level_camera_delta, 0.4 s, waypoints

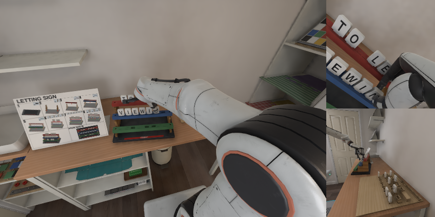R -43 504 579, 18 97 15, -7 -14 99, 4, tips 21 48 177, 22 84 178, 9 63 92, -15 60 82, -31 58 74. Base. Camera 677, 0 66 75, 100 0 0

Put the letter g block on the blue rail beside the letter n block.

R513431510500499500503t500500500i500502500m500499509r500499507l501497507 B500500500
